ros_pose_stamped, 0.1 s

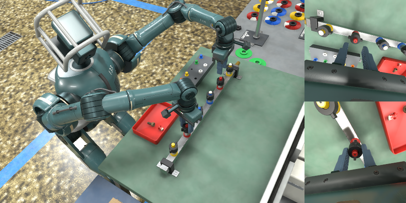R 492 44 103, 0 -1 -100, -96 27 0, 31. L 492 344 167, 0 0 -100, 1 -100 0, 34. Base. Camera 828 -513 986, -44 50 -74, 82 56 -11
right_pose: {position: {x: 0.4921, y: 0.0440, z: 0.1030}, orientation: {x: 0.603, y: -0.798, z: 0.003, w: 0.003}}
right_gripper: {position: 0.0313}
left_pose: {position: {x: 0.4921, y: 0.3440, z: 0.1672}, orientation: {x: -1.000, y: -0.007, z: 0.000, w: 0.001}}
left_gripper: {position: 0.0339}
base: {forward: 0.0000, left: 0.0000, turn_left: 0.000}

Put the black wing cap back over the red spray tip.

right_pose: {position: {x: 0.4921, y: 0.0439, z: 0.1020}, orientation: {x: 0.400, y: -0.916, z: 0.002, w: -0.001}}
right_gripper: {position: 0.0000}
left_pose: {position: {x: 0.4925, y: 0.3438, z: 0.1675}, orientation: {x: -1.000, y: -0.007, z: 0.000, w: 0.001}}
base: {forward: -0.0002, left: -0.0001, turn_left: 0.000}
